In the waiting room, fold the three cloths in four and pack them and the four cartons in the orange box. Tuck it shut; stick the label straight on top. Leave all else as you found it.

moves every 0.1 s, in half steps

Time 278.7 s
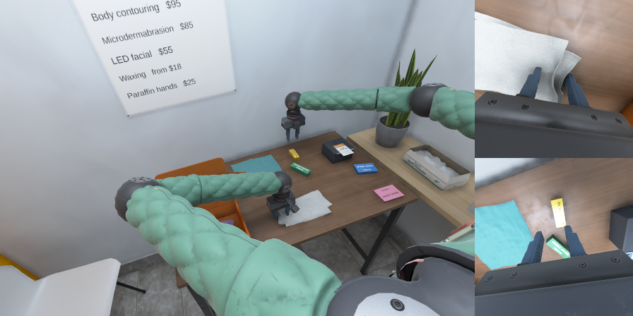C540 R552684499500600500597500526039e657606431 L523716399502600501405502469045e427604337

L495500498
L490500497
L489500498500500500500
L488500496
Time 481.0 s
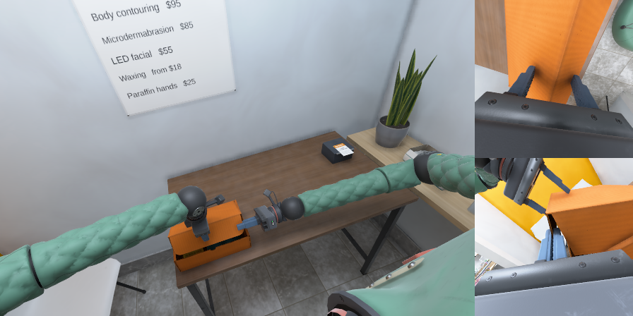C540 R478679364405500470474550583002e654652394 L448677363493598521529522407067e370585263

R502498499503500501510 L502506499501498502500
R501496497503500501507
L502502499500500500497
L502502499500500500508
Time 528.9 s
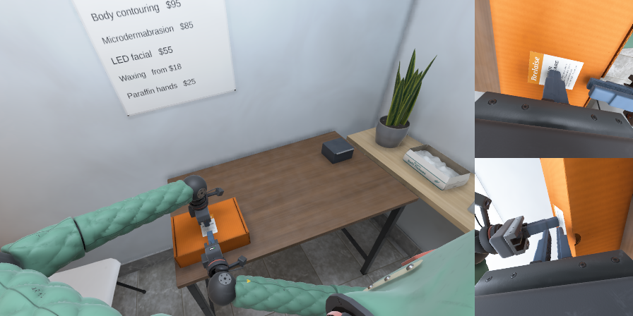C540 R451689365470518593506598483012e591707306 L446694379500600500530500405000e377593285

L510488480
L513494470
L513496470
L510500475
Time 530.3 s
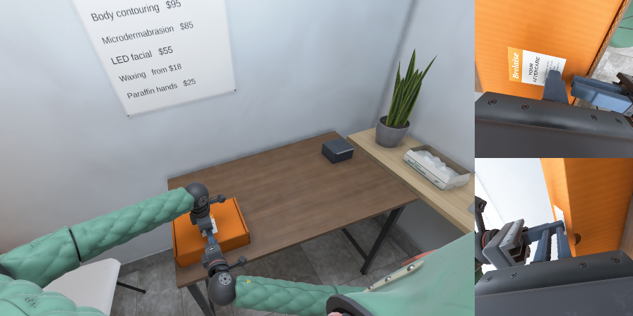C540 R452689365470518593506598483012e591707306 L448695372500600500530499405000e375594281

L502504499
hold
hold
hold
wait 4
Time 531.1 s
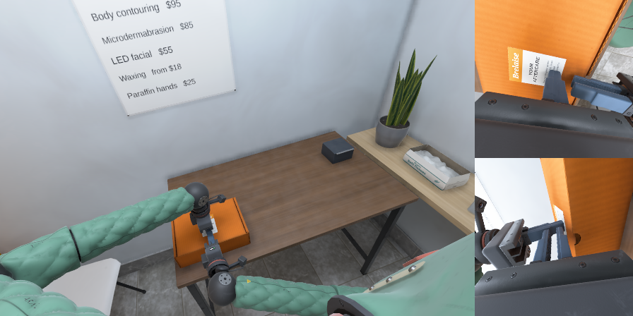C540 R452689365470518593506598483012e591707306 L448695372500600500530500405000e375594281

L503488501
L501474502501500502510
L499454503501500502509
L496442501500500500526
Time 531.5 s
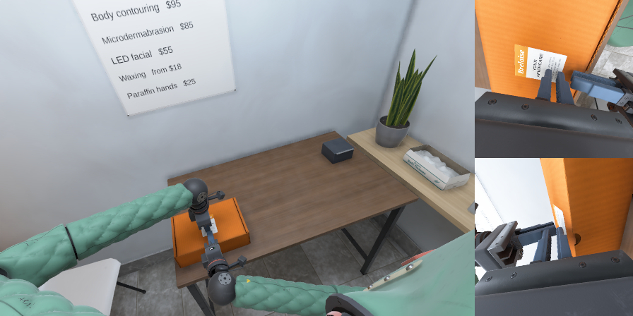C540 R451689365470518593506598483012e591707306 L448689372500600500530500405008e375592280

L485430499
L473426495500500500534
L458430489e486462458
L449434488500500500516
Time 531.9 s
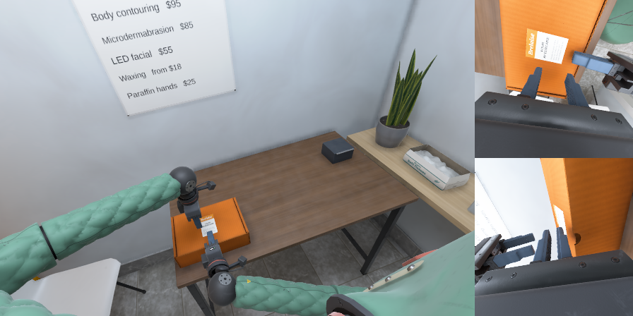C540 R452689365470518593506598483012e591707306 L441675371500600500530500405053e372585273

L446442485
L445448481500500500512
L445454481
L442456480501500502512
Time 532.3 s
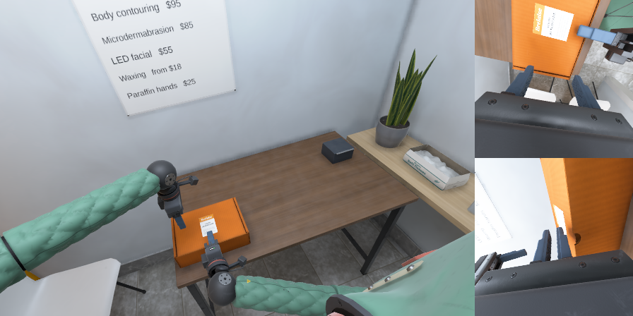C540 R452689365470518593506598483012e591707306 L428665368500600500530500405081e370580262

L442462478
L437462477498500501512
L432464475e496482453
L431468473500500500510
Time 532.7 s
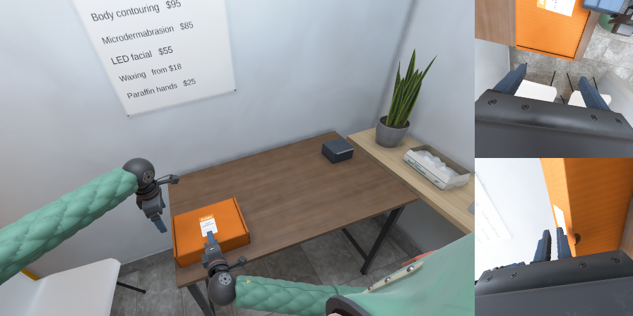C540 R452689365470518593506598483012e591707306 L414658363500600500530500405104e369577251

L433474472
L438480473501500502505
L450486479
L465490485
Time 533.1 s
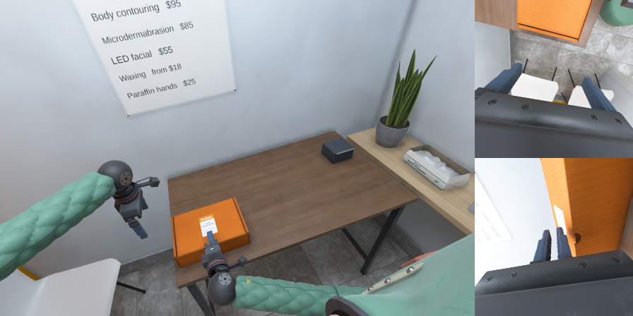C540 R452689365470518593506598483012e591707306 L402655359500600500530500405110e368576240

L484494491
L497496497
hold
hold
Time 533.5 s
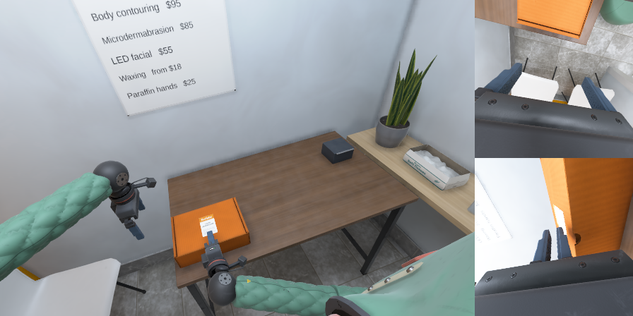C540 R452689365470518593506598483012e591707306 L400655358500600500530500405110e368576239

R506486494500500500503
R511474488500500500509
R517458481
R524450479500500500516
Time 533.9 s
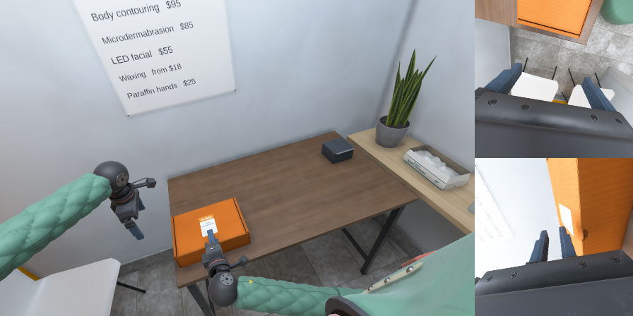C540 R454683362469519593506598482031e592707305 L400655358500600500530500405110e368576238

R534446482500498500500e509500501
R542446486497494499514e520500508
R552446492496494499500e528502507
R560448496495494498514e533504503
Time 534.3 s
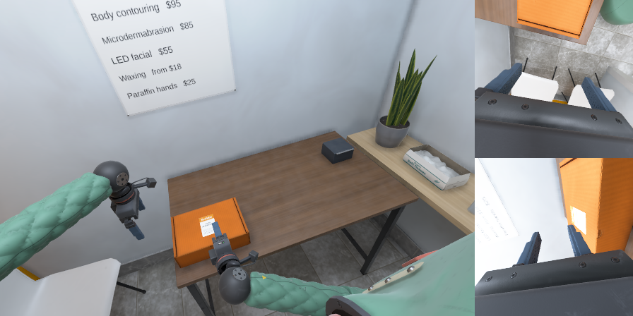C540 R462673360466521592507598480060e597708305 L401655358499600500530500405110e368576239

R566454500497494497500e539504508
R569456504497494499511e543504513
R567462509496494499500e541502515
R563466512496494499508e539500516
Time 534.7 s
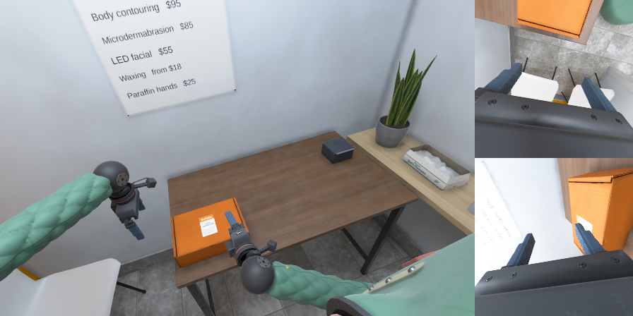C540 R476665361462525589510597477082e608709306 L401654358499600500530500405110e368576239

R563470512497496499500e541500515
R566470513497496499509e542500517
R568472514497496499500e544498518
R569474516497496499508e549496519
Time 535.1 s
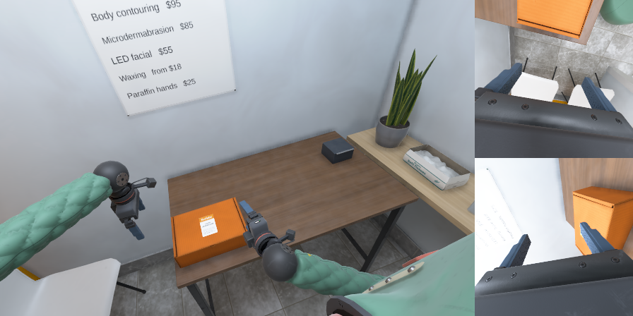C540 R488660363460527588511596476092e618709309 L400655358500600500530500405110e368576239

R569478516497496499500e551494520
R570480520497496499507e555492523
R567484521497496499500e553490526
R565486522497496499504e553490524
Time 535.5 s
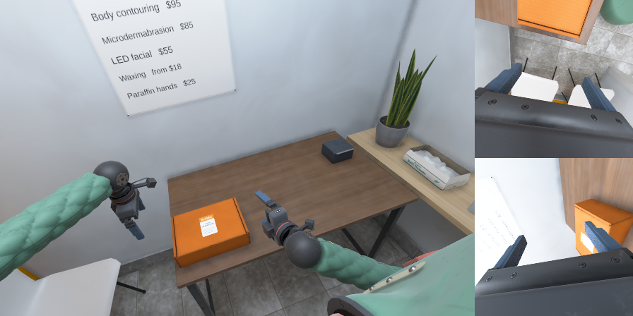C540 R503655368457529585513596474110e631707313 L401655358499600500530500405110e368576238

R551490518497498499500e541490520
R536494513497498499500e526492514
R519496506e510496511
L501498497
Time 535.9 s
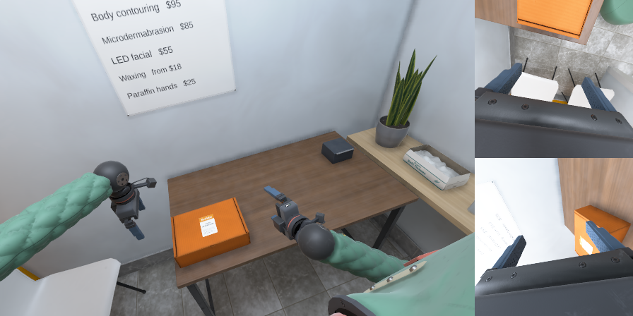C540 R509655370456531584515595473110e639705315 L401655358499600500530500405110e368576238

hold
hold
hold
hold
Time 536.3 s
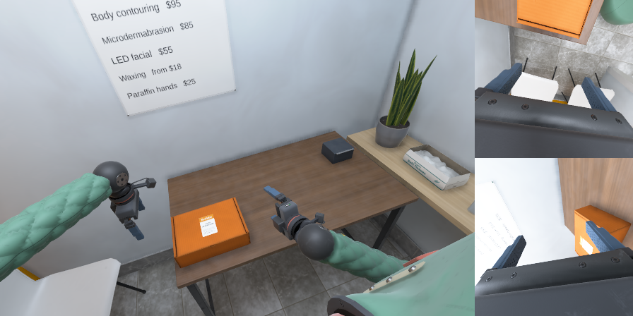C540 R509655370456531584515595473110e639705315 L400655358500600500530500405110e368576238

hold
hold
hold
hold
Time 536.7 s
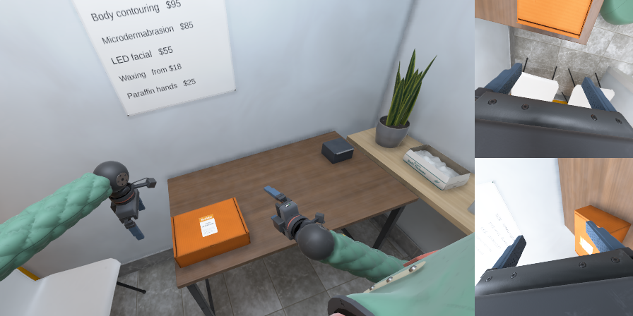C540 R509655370456531584514595473110e639705315 L400655358500600500530500405110e368576238

done
